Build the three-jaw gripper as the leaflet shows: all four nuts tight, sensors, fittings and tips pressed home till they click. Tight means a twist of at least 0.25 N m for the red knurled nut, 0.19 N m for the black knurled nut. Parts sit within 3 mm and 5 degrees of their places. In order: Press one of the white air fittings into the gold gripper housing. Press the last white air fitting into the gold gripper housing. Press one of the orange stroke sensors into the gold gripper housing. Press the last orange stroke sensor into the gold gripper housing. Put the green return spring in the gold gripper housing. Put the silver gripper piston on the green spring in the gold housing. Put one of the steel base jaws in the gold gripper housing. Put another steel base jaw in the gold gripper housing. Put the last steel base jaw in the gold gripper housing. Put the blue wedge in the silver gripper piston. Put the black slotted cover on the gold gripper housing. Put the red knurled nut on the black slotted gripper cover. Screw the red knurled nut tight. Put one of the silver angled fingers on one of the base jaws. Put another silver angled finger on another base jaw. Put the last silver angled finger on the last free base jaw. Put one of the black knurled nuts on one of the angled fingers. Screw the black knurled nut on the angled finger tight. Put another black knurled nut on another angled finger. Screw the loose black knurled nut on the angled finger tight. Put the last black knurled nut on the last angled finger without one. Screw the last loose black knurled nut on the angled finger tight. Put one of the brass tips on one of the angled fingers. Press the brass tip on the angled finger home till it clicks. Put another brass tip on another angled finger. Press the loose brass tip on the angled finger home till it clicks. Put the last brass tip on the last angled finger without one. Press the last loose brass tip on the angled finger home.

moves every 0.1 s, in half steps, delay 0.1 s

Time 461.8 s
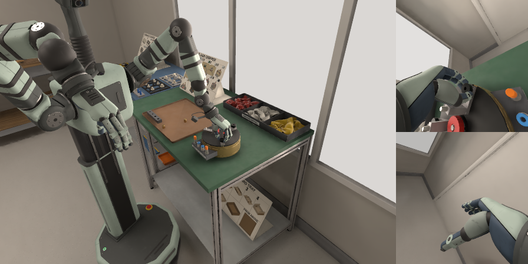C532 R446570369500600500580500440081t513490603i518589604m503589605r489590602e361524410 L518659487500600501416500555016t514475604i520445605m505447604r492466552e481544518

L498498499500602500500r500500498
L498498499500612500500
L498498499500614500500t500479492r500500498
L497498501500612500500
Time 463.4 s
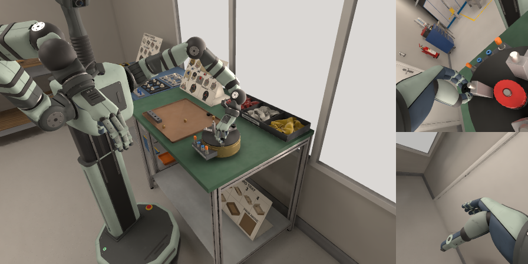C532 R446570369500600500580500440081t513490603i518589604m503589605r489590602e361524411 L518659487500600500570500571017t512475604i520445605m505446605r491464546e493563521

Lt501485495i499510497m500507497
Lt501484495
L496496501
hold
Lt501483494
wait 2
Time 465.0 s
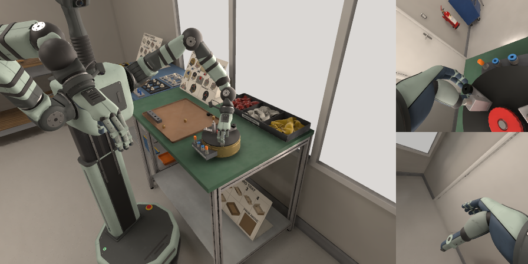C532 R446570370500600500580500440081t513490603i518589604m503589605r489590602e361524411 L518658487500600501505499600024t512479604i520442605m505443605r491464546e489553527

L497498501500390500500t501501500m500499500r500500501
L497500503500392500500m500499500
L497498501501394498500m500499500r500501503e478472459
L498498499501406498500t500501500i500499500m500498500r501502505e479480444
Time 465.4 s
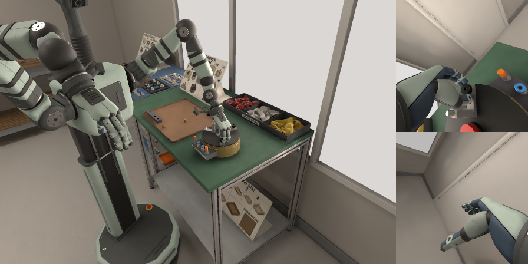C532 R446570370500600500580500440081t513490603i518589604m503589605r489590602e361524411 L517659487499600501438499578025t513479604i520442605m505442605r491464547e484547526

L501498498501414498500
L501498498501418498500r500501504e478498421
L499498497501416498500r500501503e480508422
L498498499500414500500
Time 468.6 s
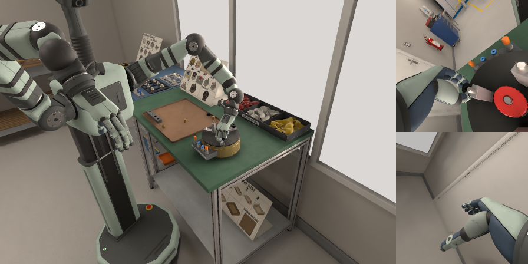C532 R446570369500600500580500440081t513490603i518589604m503589605r489590602e361524410 L518659487501600501564499577016t512474604i521445606m505447605r491464547e492560524

hold
hold
hold
Lt501489497i499507498m500504499
L497498501500496500500t500497500i500502500m500501500
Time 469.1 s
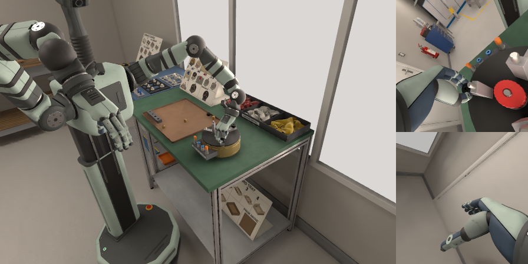C532 R446570369500600500580500440081t513490603i518589604m503589605r489590602e361524411 L518659487501600500570499571016t512474604i520445606m505446605r491464547e493562523

L497498501500488500500t500501500i500499500m500499500
L497500501500476500500
L497500501500456500500i500499500m500499500
L497498501500436500500t501500500i500498500m500499500
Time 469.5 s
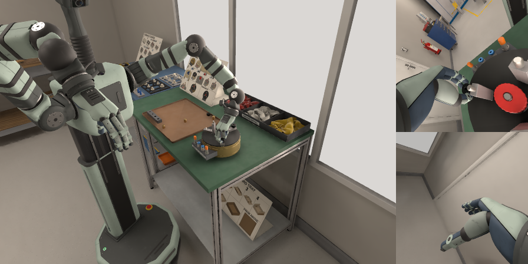C532 R446570369500600500580500440081t513490603i518589604m503589605r489590602e361524410 L518659487500600501559499581020t511477604i520444606m505445605r491464547e492560525

L497498501500414500500t501503500i500496500m500496500
L496498501500398500500t502505500m500495500r500501503
L496498501500392500500r500501504
L497498501501390498500m500499500r500500505
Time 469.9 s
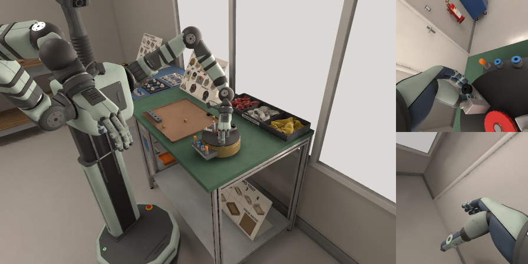C532 R446570370500600500580500440081t513490603i518589604m503589605r489590602e361524411 L518659487500600501506499600025t511479604i520441606m505442605r491464547e489553531

L497498503501390498500r500501505
L499498502499394497500t501500500r500501504e482474465
L500498500499406497500r500501503e485484449
L501498498501416498500t500499500r500501502
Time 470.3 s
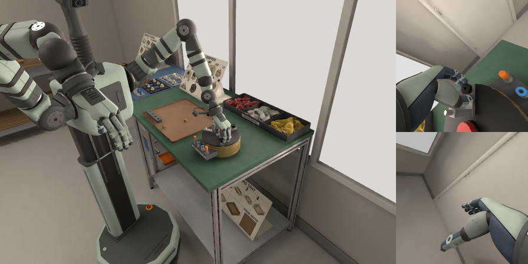C532 R446570370500600500580500440081t513490603i518589604m503589605r489590602e361524410 L517659488500600501431499572029t512482604i520440606m505440605r492465553e484546528

L499498497500420500500
L499498497500418500500
L498498499500418500500
L498498499501422498500
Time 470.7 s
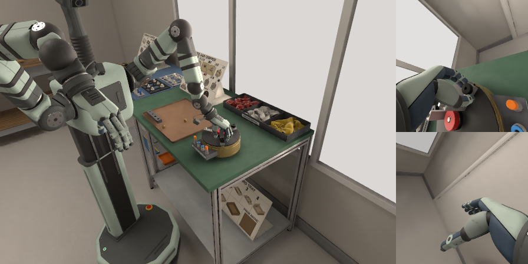C532 R446570369500600500580500440081t513490603i518589604m503589605r489590602e361524410 L518658487500600500402500518028t513481604i520440606m505440605r492466555e479544510

L500500500501426498500
L499500502500444500500
L497500501500472500500
hold
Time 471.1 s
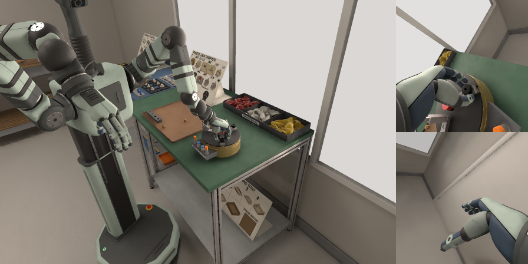C532 R446570369500600500580500440081t513490603i518589604m503589605r489590602e361524410 L518658487501600501405501468028t513481604i520440606m505440605r492466555e475547496

hold
hold
hold
hold
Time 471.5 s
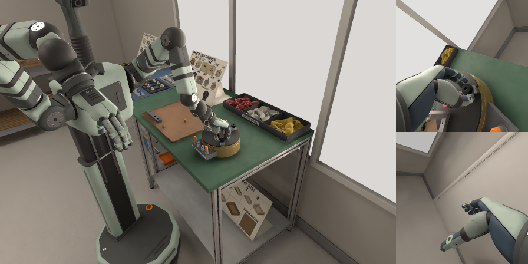C532 R446570369500600500580500440081t513490603i518589604m503589605r489590602e361524410 L518658487501600501407501464028t513481604i520440606m505440605r492466555e474548495

L501500504
hold
hold
hold
L499500502499504502500t500497500i499506499m500504500
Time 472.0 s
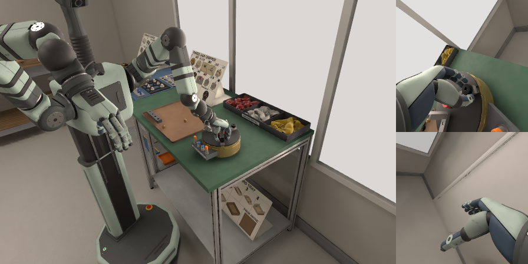C532 R446570369500600500580500440081t513490603i518589604m503589605r489590602e361524410 L518658487501600501407501464028t513481604i520440606m505440605r492467555e474548495

L499500502497510501500t500495500i499508499m500505500
L497500501498518499500m500505500
L497498501500526500500t500496500i500504500m500505500
L499498502500542500500t500495499i500502499m500502499
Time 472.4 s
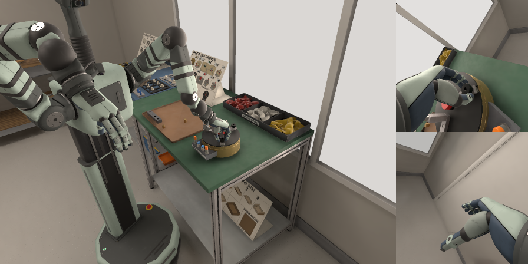C532 R446570369500600500580500440081t513490603i518589604m503589605r489590602e361524410 L518658487500600500404500471020t513478605i520445605m505445605r492466555e475547497

L499500502500558500500t501486496i499507498m500506497r500500498
L497500501498572499500t501482494i499508497m500507496e523488565
L499500502498578499500r500500497
L499498504500580500500t501481493i498511496m499510496
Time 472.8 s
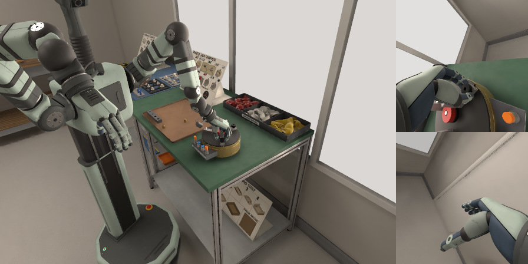C532 R446570369500600500580500440081t513490603i518589604m503589605r489590602e361524410 L518659487500600500401500512017t513476604i520446605m505446605r492466554e478544507

L499498504500582500500t501479492i498512496m499511496r500500498
L499498502498582499500t501477491i498513496m499512495r500500498
L499498502498572499500r500500498
L499498502500554500500r500500498
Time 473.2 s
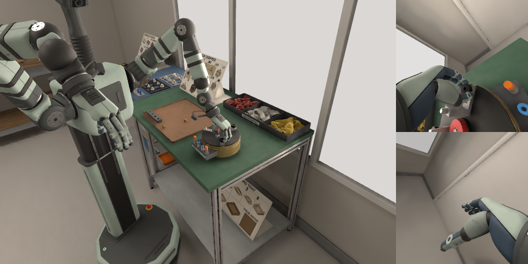C532 R446570369500600500580500440081t513490603i518589604m503589605r489590602e361524410 L518659487500600500425500566016t514475604i520446605m505446605r492466551e484546527

L499498502500542500500r500500498
L499498502500538500500
L499498502500538500500
L497498501500538500500t500478492i498512496m500511496r500499499
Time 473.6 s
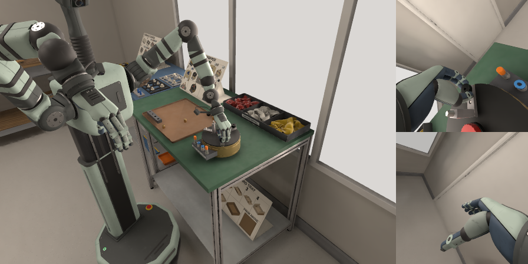C532 R446570369500600500580500440081t513490603i518589604m503589605r489590602e361524410 L518659487500600500453500588016t514475604i520447605m504446605r492466549e486549532

L497500501500536500500
L497500501500536500500t499483494i498510497m501509497r500499499
L499498502500536500500t498487496i499508498m501507498r500499499
L499498502500536500500m500507497
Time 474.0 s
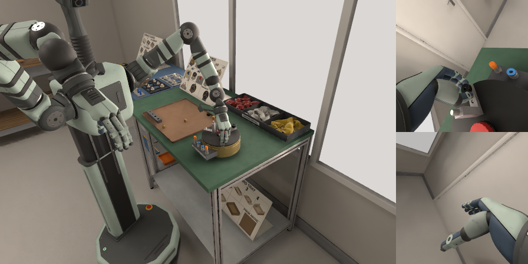C532 R446570370500600500580500440081t513490603i518589604m503589605r489590602e361524410 L518659487500600500479500598016t514475604i520447605m505446605r492465548e488551533

L497500501500536500500r500499499
L497500501500538500500t499486495r500499499
L497498501500496500500t500484495m500508497
hold
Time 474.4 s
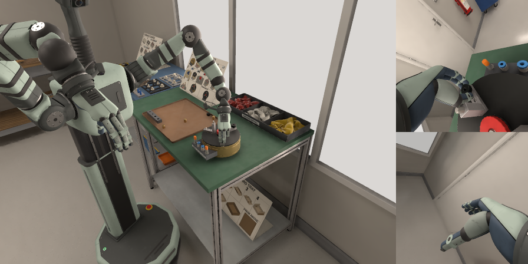C532 R446570369500600500580500440081t513490603i518589604m503589605r489590602e361524410 L518659487500600500507500600017t513476604i520448605m505447605r492464547e489554531

hold
hold
hold
L499498502500514500500t501486496i499506498m500507497
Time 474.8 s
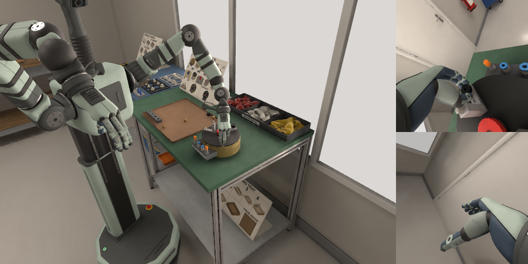C532 R446570369500600500580500440081t513490603i518589604m503589605r489590602e361524410 L518659487500600500498500600017t511476604i520448605m505446605r491464547e489553532

L500498500500532500500t501487496m500506497
L500498500501552498500t501486496
L499498502500570500500t501483495i498507497m500507497
L498498499500586500500t501480494i498509497m500509497
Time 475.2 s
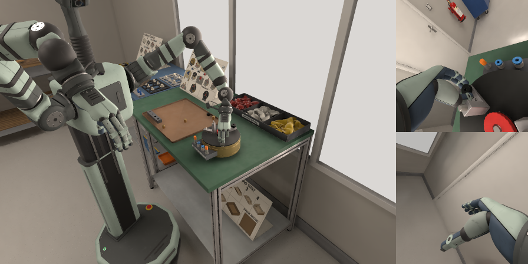C532 R446570369500600500580500440081t513490603i518589604m503589605r489590602e361524410 L518659487500600500520499598017t513476604i520447605m505446605r491464547e490555530

L498498499500590500500t501479492i498510496m499510496
L498498499500558500500t501478492i498511496
Lt501479492
hold
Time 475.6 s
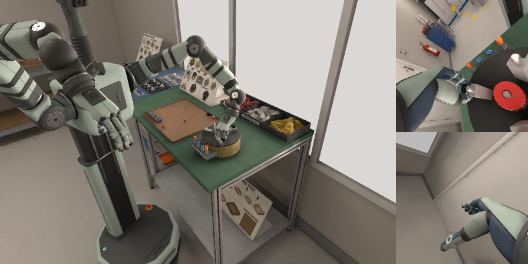C532 R446570369500600500580500440081t513490603i518589604m503589605r489590602e361524410 L518659487500600501569500572016t513475604i520447605m505446605r491464547e493563523

L497498501498500499500
Lt500486496i499508498m501508497
Lt500487496
hold
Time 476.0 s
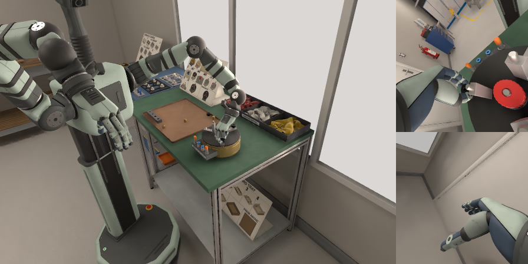C532 R446570370500600500580500440081t513490603i518589604m503589605r489590602e361524410 L518659487500600500570500571016t513475604i520447605m505446605r491464547e493563523

Lm500507497
L497498501
L496496499t500487496i499507498
hold
hold
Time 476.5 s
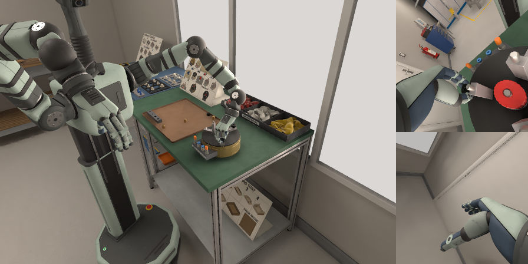C532 R446570369500600500580500440081t513490603i518589604m503589605r489590602e361524410 L518659487500600500570500571017t513476604i520447605m506446605r491464547e493563523

L497498501
hold
Lt500493498i499504499m500504499
Lt500501500i500501500m500501500
L497498501500492500500i500499500m500499500
L497498501500482500500
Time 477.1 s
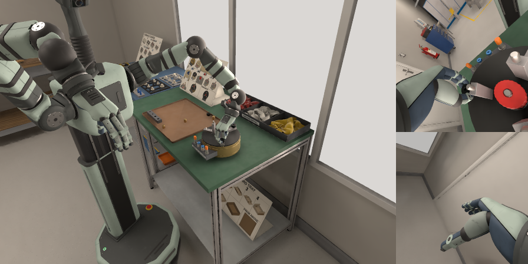C532 R446570369500600500580500440081t513490603i518589604m503589605r489590602e361524410 L518659487500600500570500572019t513477604i520446606m506445606r491464547e493563523

L497496501500466500500t500500499i500499500m500499500
L497496501500446500500t500501500i500498500m500499500
L497498501500426500500t500504500i500495500m500495500
L497498501500406500500m500495499
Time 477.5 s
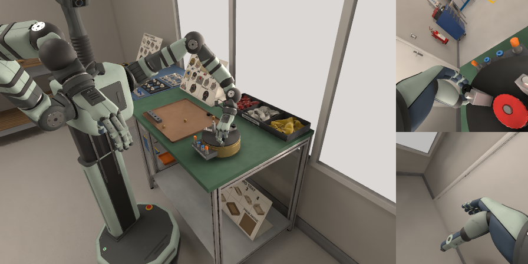C532 R446570369500600500580500440081t513490603i518589604m503589605r489590602e361524410 L518659487500600500543500590022t513478604i521444606m506443606r491464547e492559526

L497498501500394500500m500497499
L497500501500390500500r500500501
L494500504502392501500m500501500
L497498501500392500500r500501503
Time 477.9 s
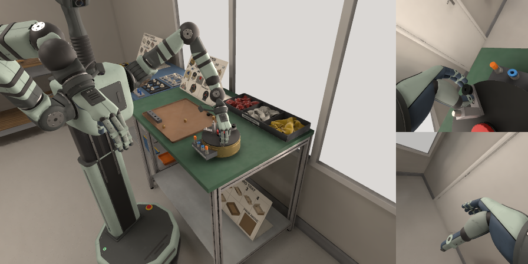C532 R446570369500600500580500440081t513490603i518589604m503589605r489590602e361524410 L518659487499600500465499594029t512481604i520440606m506439605r491464547e487550532

L498498499501400498500r500502505e484480459
L498498499501410498500t500499500r500502506
L501498498500414500500m499500500
L501498498500416500500r500500503
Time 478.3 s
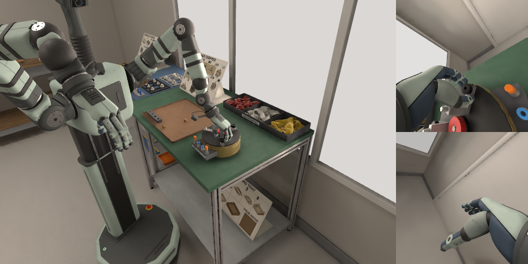C532 R446570370500600500580500440081t513490603i518589604m503589605r489590602e361524410 L517659487499600500412499547028t513481604i520440606m506440605r492466553e483545523

L498498499501418498500r500500502
L498498499501420498500
L498500499500424500500
L497500501500436500500
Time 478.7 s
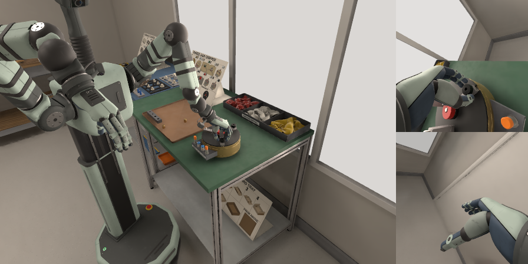C532 R446570369500600500580500440081t513490603i518589604m503589605r489590602e361524410 L518658487500600500402500481028t513481604i520440606m505440605r492466555e476546499

L497500501500462500500
L499500502500486500500
L499500502
hold
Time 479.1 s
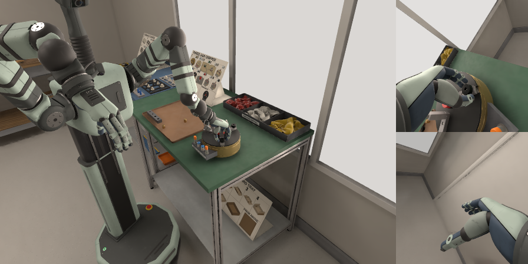C532 R446570369500600500580500440081t513490603i518589604m503589605r489590602e361524410 L518658487501600500406500465028t513481604i520440606m505440605r492466555e474547496

hold
hold
L499500502r500500501
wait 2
L499500502500504500500t500499500i499503500m500501500
L497500503500508500500t500495500i499506500m500504500
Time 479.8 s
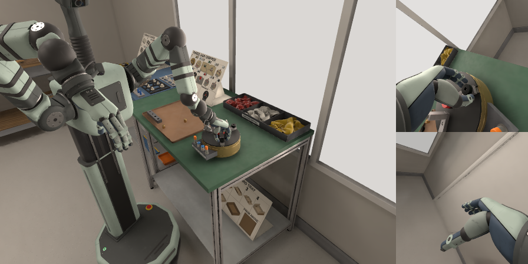C532 R446570369500600500580500440081t513490603i518589604m503589605r489590602e361524410 L518658487500600500406500465028t513481604i520440606m505440605r492466556e475547496

L497500503500516500500
L499500502500526500500i500506499m500504500
L499500502500542500500i500500499m500504500
L499498504500558500500t500500499i500502499m501500500
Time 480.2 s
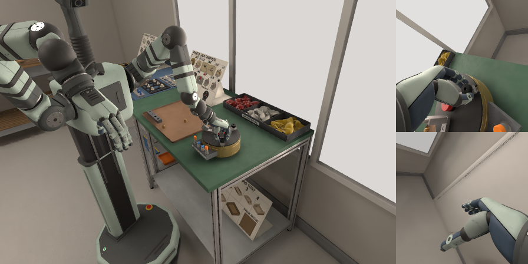C532 R446570369500600500580500440081t513490603i518589604m503589605r489590602e361524410 L518659487500600500402500481020t513477605i520445606m505444605r492466556e476546499

L499500504500570500500t500490498i499505499m500503499r500500498e523488565
L499500502500580500500t501481494i499511497m500507497
L499498504500578500500t502475491i498513496m499511495r500500497
L499498504498570499500t501477491i498513496
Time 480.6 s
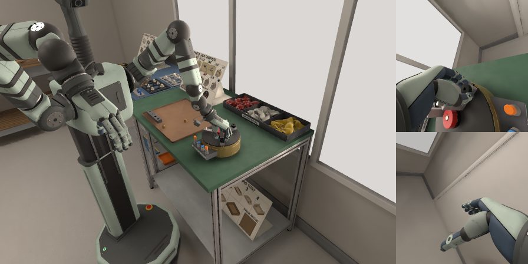C532 R446570369500600500580500440081t513490603i518589604m503589605r489590602e361524410 L518659487500600501404500527017t514476604i520446605m505445605r492466555e480544511

L501498503498560499500t501477491i498514496m500511495r500500498
L499498502500556500500r500500498
L499498502500550500500r500500498
L500498500500536500500t500478491i498513495r500500498
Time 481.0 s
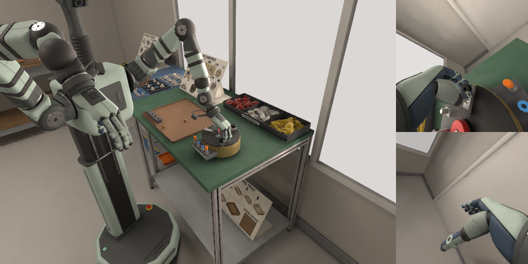C532 R446570370500600500580500440081t513490603i518589604m503589605r489590602e361524410 L517659487500600500426500568016t515474604i520447606m505446604r492466552e484546527

L500498500500524500500t499479492i498512496m499510496r500500498
L499498502500520500500t499480493m499509497r500500498
L497498501500518500500t498480493r500499498
L497498501500518500500t498481493i498511496m500508497r500499498
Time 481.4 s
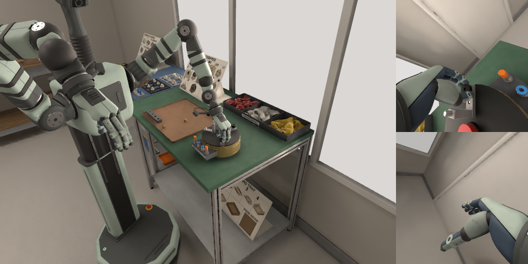C532 R446570369500600500580500440081t513490603i518589604m503589605r489590602e361524410 L518659487500600500443500582016t515475604i520447606m505446605r492466550e485548531

L499498502500520500500
L497498501500498500500t497482494i498510497m500507497r500499499
Lr500499499
hold
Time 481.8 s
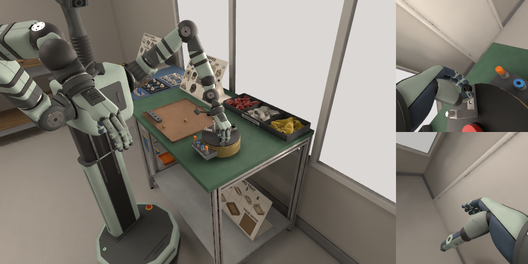C532 R446570370500600500580500440081t513490603i518589604m503589605r489590602e361524410 L517659487500600500448500585016t514475604i520447606m505446605r492465548e485548532

hold
hold
L500498500t498485495i499508497m500506497
L500498500500496500500t499494498i500503499m500502499
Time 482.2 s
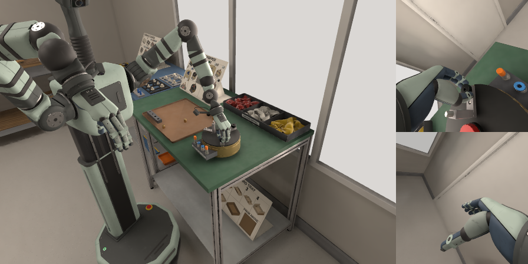C532 R446570369500600500580500440081t513490603i518589604m503589605r489590602e361524410 L517659487500600500448500585016t514475604i520447606m505446605r492464547e485548532

L500498500500488500500t500501500i500499500m500499500
L500498500500476500500
L500498500500456500500i500499500m500499500
L497498501500438500500t500501500i500499500m500499500
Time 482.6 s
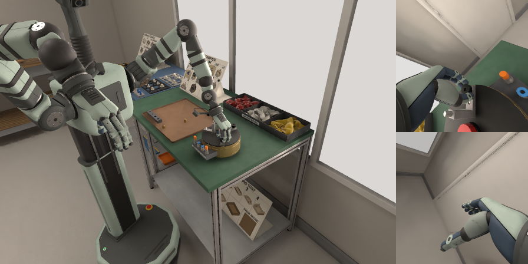C532 R446570370500600500580500440081t513490603i518589604m503589605r489590602e361524410 L518659487500600501436499577020t514478605i520445606m505445605r492464547e485547530

L497498501501426498500t500502500i500497500m500497500e485490442
L498500499501422498500t500504500i499494500m500496500r500501502
L498498499498430499500r500501504
L497498501500454500500t499502500i500497500r500501504
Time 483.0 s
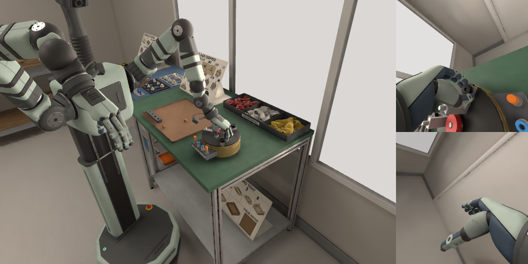C532 R446570369500600500580500440081t513490603i518589604m503589605r489590602e361525411 L518659487500600500406500533026t513480605i520441606m505441605r492465548e482545518

L497500501500474500500i501500500r500501505
L497500503r500501504
Lr500501504
hold
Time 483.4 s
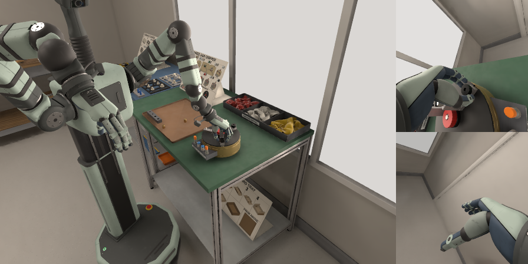C532 R446570369500600500580500440081t513490603i518589604m503589605r489590602e361525411 L518658487500600500401500516029t513481605i520440606m505440605r492466554e479545509

hold
Lt500496500i500505500m500503500
Lt500495500i500507500m500505500
Lt500495500i500507500
Lt500495500i499507499m501505500
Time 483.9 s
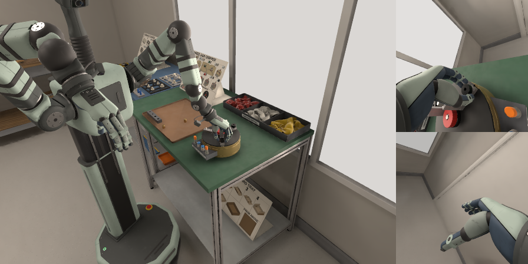C532 R446570369500600500580500440081t513490603i518589604m503589605r489590602e361525411 L518658487500600500401500516023t513479605i520444606m505442605r492466555e479545509

Lt500501500i499502499m501505500
Lt500497499i499504499m500501500
Lt501486496i499508498m499504498r500500499
Lt502477492i498512497m499508496r500500497
